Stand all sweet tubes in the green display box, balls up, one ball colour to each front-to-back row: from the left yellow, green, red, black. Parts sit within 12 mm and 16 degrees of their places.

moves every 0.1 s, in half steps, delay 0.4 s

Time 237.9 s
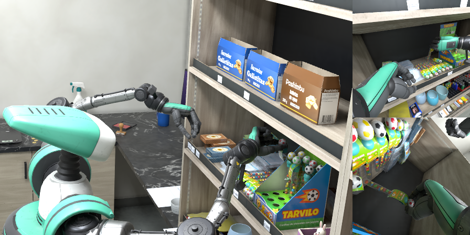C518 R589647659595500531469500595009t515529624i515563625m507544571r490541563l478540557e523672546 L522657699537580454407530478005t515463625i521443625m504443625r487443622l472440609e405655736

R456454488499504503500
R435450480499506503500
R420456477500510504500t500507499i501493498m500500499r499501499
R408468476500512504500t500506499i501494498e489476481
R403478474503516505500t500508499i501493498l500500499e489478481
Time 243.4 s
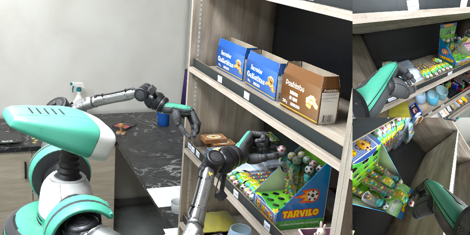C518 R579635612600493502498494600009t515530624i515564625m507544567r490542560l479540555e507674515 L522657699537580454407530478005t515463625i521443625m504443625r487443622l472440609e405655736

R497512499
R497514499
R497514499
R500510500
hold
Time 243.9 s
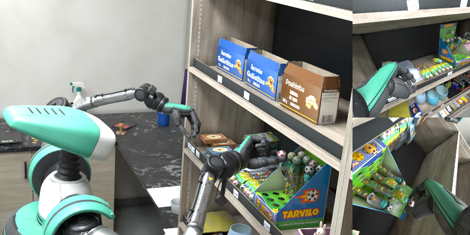C518 R580639611600493502497494600009t515530624i515564625m507544567r490542560l479540555e506675514 L522657699537580454407530478005t515463625i521443625m504443625r487443622l472440609e405655736

hold
hold
hold
hold
R507496501496496506500
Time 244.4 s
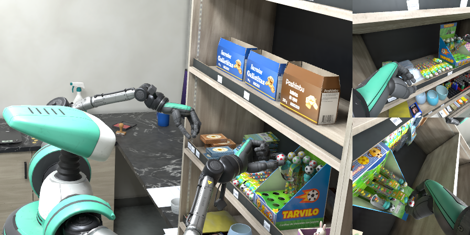C518 R579642611600493502498494600009t515530624i515564625m507544567r490542560l479540555e505676513 L522657699537580454407530478005t515463625i521443625m504443625r487443622l472440609e405655736

R517492503494494514500
R526488503490488520500
R530488503487484524500
R528490502488476521500
R522492500488470517500
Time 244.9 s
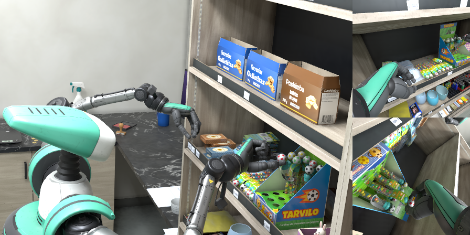C518 R580641612600496504496495600009t515530624i515564625m507544567r490542560l479540555e505676513 L522657699537580454407530478005t515463625i521443625m504443625r487443622l472440609e405655736

R519494498489466514500
R517494498488466512500e511488517
R521504501490468512500t500506498i501494499e518494524
R521514503491470513500t500505498i501495499e520500528
R520526504494478514500t500504499
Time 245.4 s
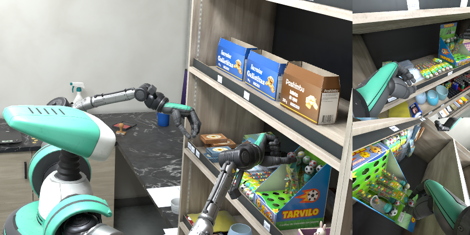C518 R587640613597514521478504597009t515530624i515564625m507544567r490542560l479540555e508671517 L522657699537580454407530478005t515463625i521443625m504443625r487443622l472440609e405655736

R517528503494488512500
R512524503497496508500
R508518503498498505500t500503499i500496499
R503508501499500503500t500501500i500499500
Rt500499500i500501500
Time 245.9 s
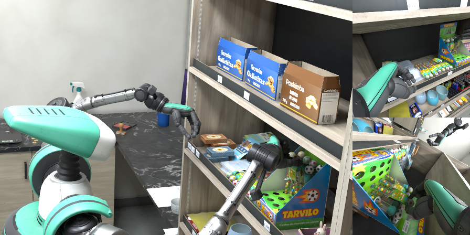C518 R592643614587527542455507589009t515530624i515564626m507544567r490542560l479540555e512671523 L523657699537580454407530478005t515463625i521443625m504443625r487443622l472440609e405656736

Rt500499500i500502500
Rt500498500i500502500
Rt500498500i500503500
Rt500498500i500502500
Rm500500502r500500502l500500502
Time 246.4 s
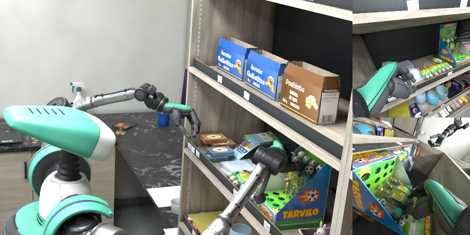C518 R593647614585530543454506588011t515529624i515565626m507544567r490542560l479540555e513671524 L522657699537580454407530478005t515463625i521443625m504443625r487443622l472440609e405656736

Rl500499503
R500496500l500498503
R500494500m499500502r500500502l500499503
R500494500r500500502
Rm500500502
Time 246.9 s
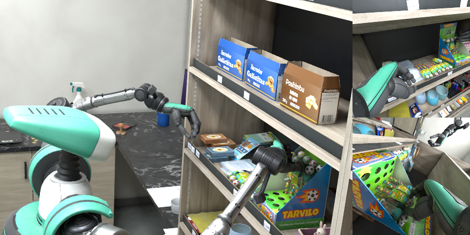C518 R593647614585530543454506588014t515526624i515568626m507544568r490542561l479540556e513671524 L522657699537580454407530478005t515463625i521443625m504443625r487443622l472440609e405656736

Rm500500502r500500502
Rm500500502r500499501
Rm500500502r500499501
R495498498m500500502r500499501
R488494494m500500502
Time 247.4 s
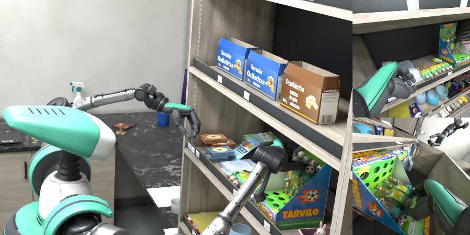C518 R593646614585530543454506588015t515526624i515568626m506544572r490542565l478539559e514671524 L522657699537580454407530478005t515463625i521443625m504443625r487443622l472440609e405656736

R480490490
R469486486
R457478494503506501500t500497500i499502500
R451468508506514504500
R458470518509514505500t500498500i500502500
R477482511
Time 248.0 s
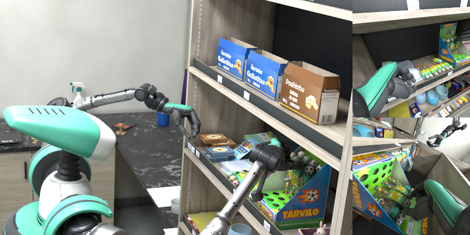C518 R590645613585530543454506588014t515526624i515568626m506543574r490540566l479539559e513671523 L522657699537580454407530478005t515463625i521443625m504443625r487443622l472440609e405656736

hold
hold
hold
R500500500
hold
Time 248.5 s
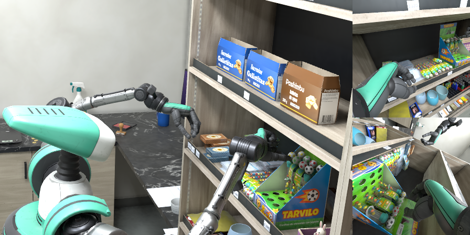C518 R582639614588530537461501592018t515524624i515570626m506544574r490540566l479539559e510669520 L522657699537580454407530478005t515463625i521443625m504443625r487443622l472440609e405656736

R497500504
hold
hold
hold
R477496531499506507500e503480510
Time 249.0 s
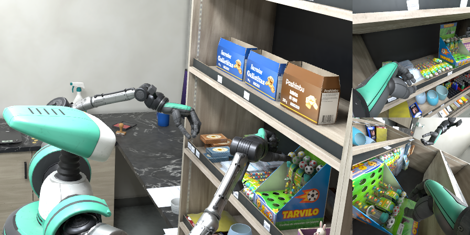C518 R582639614588530537461501592018t515524624i515570626m506544574r490540566l479539559e510669520 L522657699537580454407530478005t515463625i521443625m504443625r487443622l472440609e405656736

R457494563499512512500e509468522
R443498590498514514500e517460540
R446508595496512515500e521466548
R451514592494510516500e520462555
R464520582495512518500
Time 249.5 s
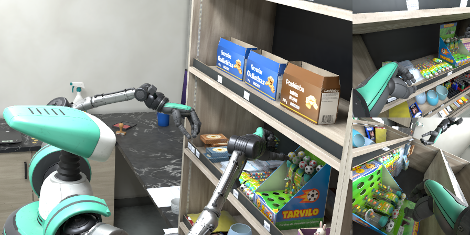C518 R579639618588533535463501593018t515524624i515570626m506544574r490540566l479539559e510668520 L523656699537580454407530478005t515463625i521443625m504443625r487443622l472440609e405656736

R490540562495516522500
R516558543496520524500
R535572527494522525500
R543576519496522524500
R542572513498516519500
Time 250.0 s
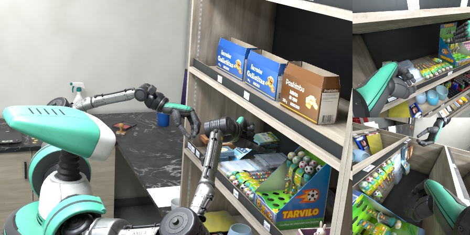C518 R568643640585547524473500596018t515524624i515570626m506544574r490540566l479539559e515658533 L522657699537580454407530478005t515463625i521443625m504443625r487443622l472440609e405656736

R537562509499510512500
R526546503
R516530501e503506501
R507516501
R502504499500500500500
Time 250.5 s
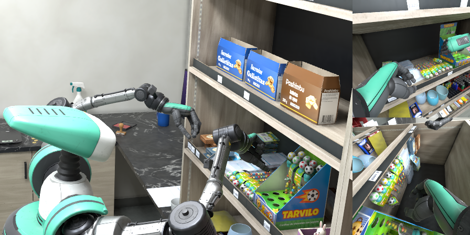C518 R576662645577563508490500599018t515524624i515570626m506544574r490540566l479539559e519659543 L523657699537580454407530478005t515463625i521443625m504443625r487443622l472440609e405656736

hold
hold
hold
R500500500
hold
R502500499
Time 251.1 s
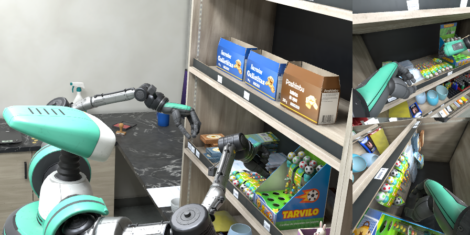C518 R579667646576565507491500600018t515524624i515570626m506544574r490540566l479539559e520661543 L522657699537580454407530478005t515463625i521443625m504443625r487443622l472440609e405656736

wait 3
R507512505499502498500
R516524510500504496500
R519534511499504494500
R516534510500504496500
R512528506501502497500
R506518504501498497500
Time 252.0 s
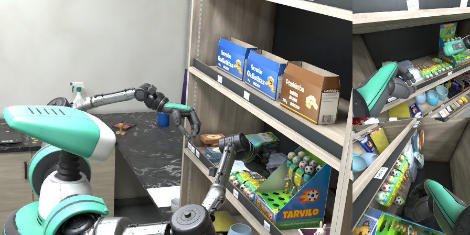C518 R580668646576564507491500600018t515524624i515570626m506544574r490540566l479539559e520661544 L522657699537580454407530478005t515463625i521443625m504443625r487443622l472440609e405656736

R498508505501488497500
R490504512500478500500
R489500514500472500500
R492500515500472500500
R496504506500482500500
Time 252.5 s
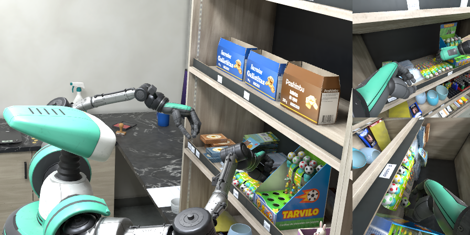C518 R584675648579562505493500600018t515524624i515570626m506544574r490540566l479539559e521664545 L522657699537580454407530478005t515463625i521443625m504443625r487443622l472440609e405656736

R501508497500492500500
R505514493
R506514495
R505510497
hold
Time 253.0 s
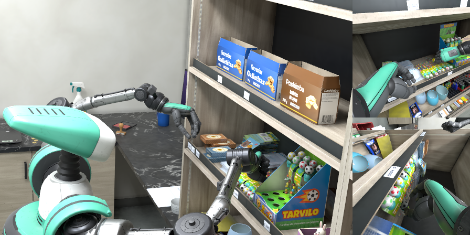C518 R582676651576561521474500597018t515524624i515570626m506544574r490540566l479539559e522668544 L522657699537580454407530478005t515463625i521443625m504443625r487443622l472440609e405656736

hold
Rt500503500i499496500
Rt501505500i500494500
Rt500505500i500494500
Rt500499500i500493500
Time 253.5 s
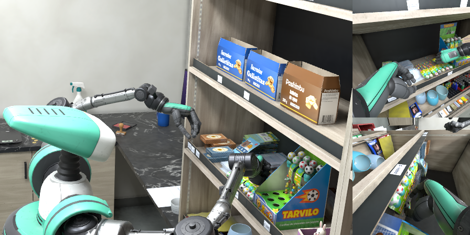C518 R583679650576561521473500596018t515524624i515570626m506544574r490540566l479539559e522669543 L522657699537580454407530478005t515463625i521443625m504443625r487443622l472440609e405656736

Rt500498500i500494500
Ri500493500
Ri501493500
Ri501493500
Ri501493499
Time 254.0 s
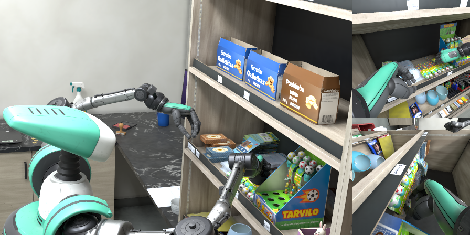C518 R583679650576561521473500596012t515527624i515564626m506544574r490540566l479539559e522669543 L522657699537580454407530478005t515463625i521443625m504443625r487443622l472440609e405656736

Rt500504500i500497499m500500499
Ri500497499m499500500
Rt500506500i500499500m500500501
Rt500506500m500500501
Rt500506500
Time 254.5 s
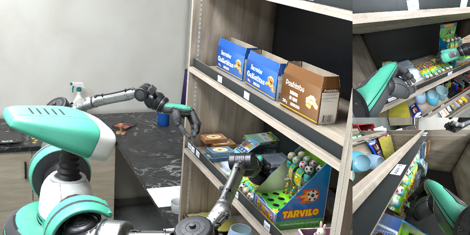C518 R583679650576561521473500596009t515525624i516554626m506544574r490540566l479539559e522669543 L522657699537580454407530478005t515463625i521443625m504443625r487443622l472440609e405656736

Rt500506500
Rt500506500
Rt500506500
Rt500506500
Rt500506500
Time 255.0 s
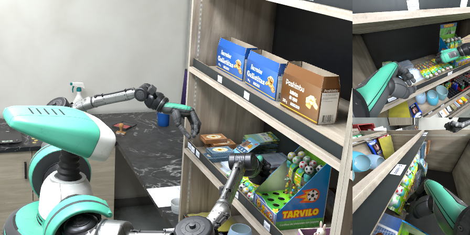C518 R583679650576561521473500596000t515532625i517551625m506544575r490540566l479539559e522669543 L522657699537580454407530478005t515463625i521443625m504443625r487443622l472440609e405656736

Rt500503499i500498499m500500499
Rm500500498r500500499
Rl500500499
hold
Ri500498500
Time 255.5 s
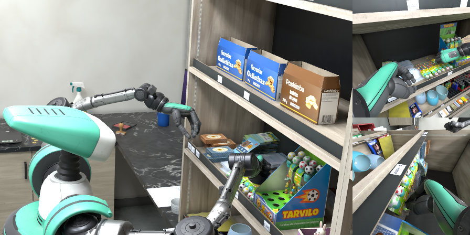C518 R583679650576561521473500596000t515539625i517551626m506544575r490540566l479539559e522669543 L522657699537580454407530478005t515463625i521443625m504443625r487443622l472440609e405656736

Rt501498500i500503501
Rt501490500i499512501m500500501r500500501l501500501
Rt500486500i498519501
Rt500487500i499516499
Ri499509499m500500501
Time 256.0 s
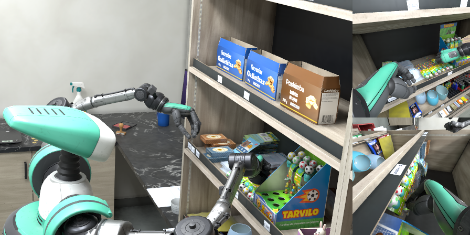C518 R583679650576561521473500596000t515539625i517551625m506544573r490540565l478539558e522669543 L522657699537580454407530478005t515463625i521443625m504443625r487443622l472440609e405656736

hold
hold
hold
hold
R497498499
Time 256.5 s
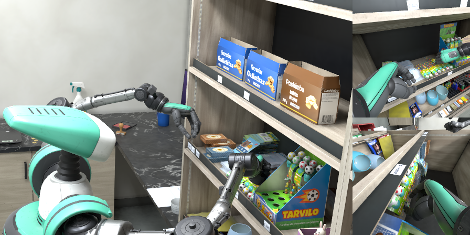C518 R583679650576561521473500596016t515525625i515569626m506544574r490540566l479539559e522669543 L522657699537580454407530478005t515463625i521443625m504443625r487443622l472440609e405656736

R495492498
R492484497e496488497
R488474497e496484497
R482466495e494480496
R479464494
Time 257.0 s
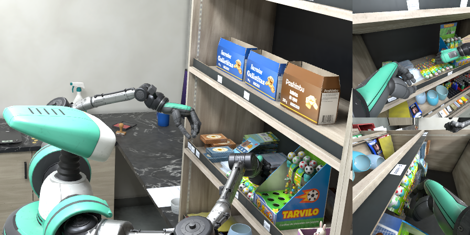C518 R583679650576561521473500596018t515524625i515570625m506544574r490540566l479539559e522669543 L522657699537580454407530478005t515463625i521443625m504443625r487443622l472440609e405656736

R481468494
R485464496
R488480497
R493490499
R497496499
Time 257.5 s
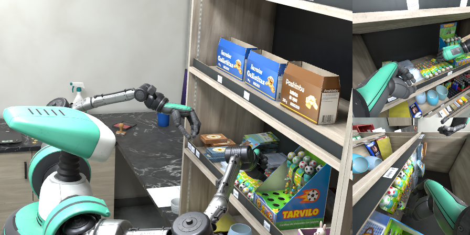C518 R579673649576561521473500596018t515524625i515570625m506544574r490540566l479539559e521666542 L522657699537580454407530478005t515463625i521443625m504443625r487443622l472440609e405657736

hold
hold
R485498516500500504500
R469494533497500508500
R447490555497500512500
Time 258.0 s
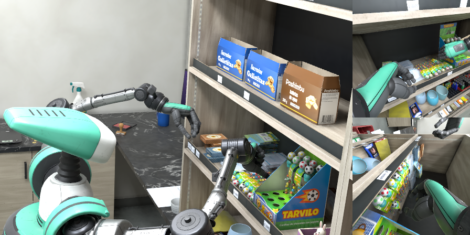C518 R577668649576561521473500596018t515524625i515570625m506544574r490540566l479539559e520664542 L522656699538580454407531478005t515463625i521443625m504443625r487443622l472440609e405656736

R433490568496502515500
R422490578495502518500e500464564
R423490580495502518500e496462571
R427490578495502518500e495470571
R433496573495502518500e492474571
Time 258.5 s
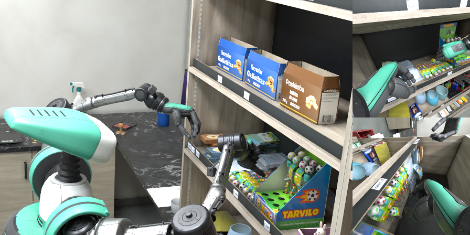C518 R571667654573565520473500596018t515524625i515570625m506544574r490540566l479539559e521662547 L522657699537580454407530478005t515463625i521443625m504443625r487443622l472440609e405656736

R455512555497500512500
R481528534499500507500
R501534515
R509530505501500502500
R507518501
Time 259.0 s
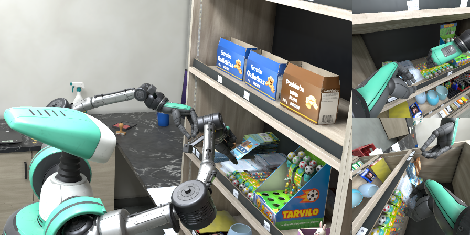C518 R552666674562577516475500597018t515524625i515570625m506544574r490540566l479539559e520654564 L522656699537580454407530478005t515463625i521443625m504443625r487443622l472440609e405656736

hold
hold
hold
hold
R504510503500500504500
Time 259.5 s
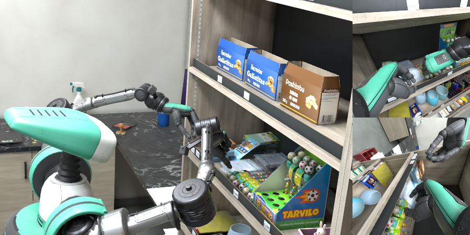C518 R551673678559579515475500597018t515524625i515570625m506544574r490540566l479539559e521656568 L523657699537580454407530478005t515463625i521443625m504443625r487443622l472440609e405656736

R508522507497498508500
R508532512497498508500
R506532513497498508500
R505526506
R504518503
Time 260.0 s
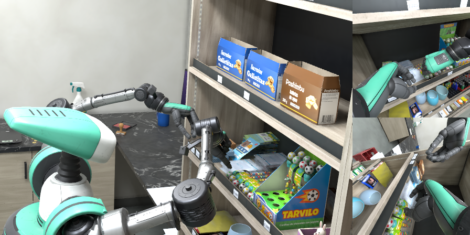C518 R551673679559580515475500597018t515524625i515570625m506544574r490540566l479539559e521656568 L522656699537580454407530478005t515463625i521443625m504443625r487443622l472440609e405656736

R501510506
R497502512
R495500518
R496500520
R496500520
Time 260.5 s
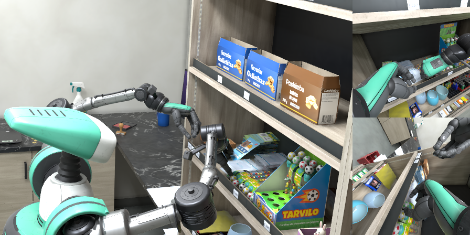C518 R552680681554583514474500597018t515524624i515570625m506544574r490540566l479539559e522660571 L522657699537580454407530478005t515463625i521443625m504443625r487443622l472440609e405656736

R497500517
R501502506
R507508497
R510514493
R509516496e502502495
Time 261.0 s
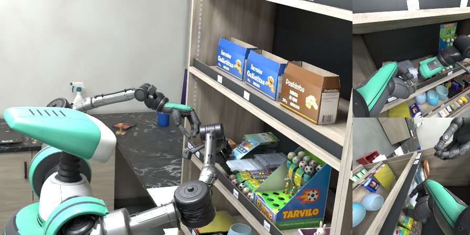C518 R551681685554583514474500597018t515524625i515570625m506544574r490540566l479539559e522660575 L522657699537580454407530478005t515463625i521443625m504443625r487443622l472440609e405656736

R505510497
hold
hold
Rt500504500i500497500
Rt500506500i500495500
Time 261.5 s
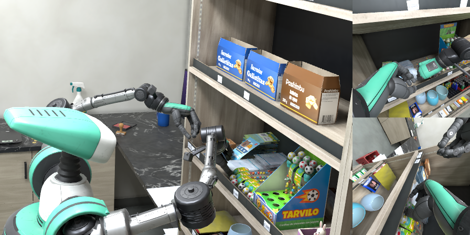C518 R553683685554583515474500597018t515524625i515570625m506544574r490540566l479539559e522661575 L522657699537580454407530478005t515463625i521443625m504443625r487443622l472440609e405656736

Rt500506500i500495500
Rt500505500i500495500
Rt500504500i500495500
Rt500504500i501494500
Rt500501499i500498499
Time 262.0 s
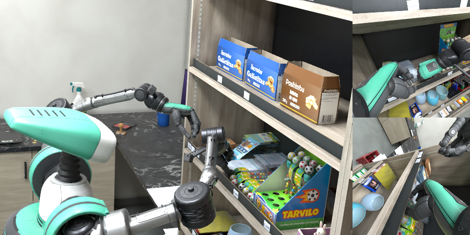C518 R553683685554583515474500597014t515526625i515568626m506544574r490540566l479539559e522660574 L522657699537580454407530478005t515463625i521443625m504443625r487443622l472440609e405656736

Rm500500499r500500499
Rm500500498l500500499
hold
Rt500502500
Rr500500499
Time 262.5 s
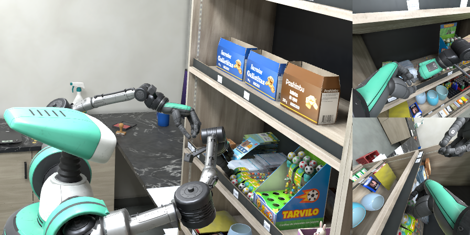C518 R553683685554583515474500597008t515530625i516562626m506544574r490540566l479539559e522660574 L522657699537580454407530478005t515463625i521443625m504443625r487443622l472440609e405656736

hold
hold
Ri500499500
hold
hold
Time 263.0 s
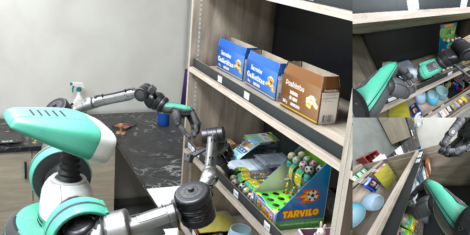C518 R553683685554583515474500597008t515530624i515563625m506544573r490540565l479539558e522660574 L522657699537580454407530478005t515463625i521443625m504443625r487443622l472440609e405656736

hold
hold
hold
hold
hold
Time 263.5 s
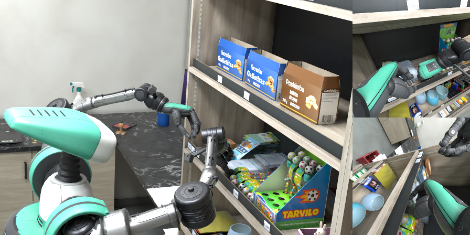C518 R553683685554583515474500597008t515530624i515563625m506544573r490540564l479539558e522660574 L522657699537580454407530478005t515463625i521443625m504443625r487443622l472440609e405656736

Rt500501500i500499500
R502498499t501500500i500499500
Rt500499500i500501500
Rt500498500i500502500
Rt500497500i500503500
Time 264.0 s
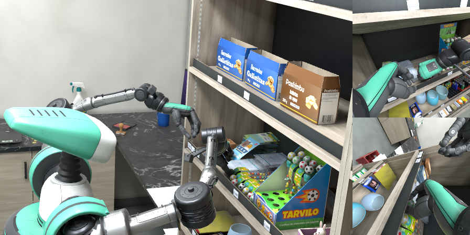C518 R553683685554583515474500597008t515530624i515563625m506544573r490540564l479539558e522660574 L522657699537580454407530478005t515463625i521443625m504443625r487443622l472440609e405656736

Rt500497500i500504500
Rt500496500i500504500m500500501r500500501l500500501
hold
R500500500
Rm500500501r500500501
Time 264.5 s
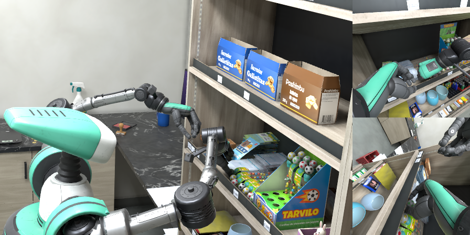C518 R553683685554583515474500597011t515528625i515565625m506544573r490540564l479539558e522660574 L522657699537580454407530478005t515463625i521443625m504443625r487443622l472440609e405656736

hold
R504498500
R507496501
R510494502
R507496501
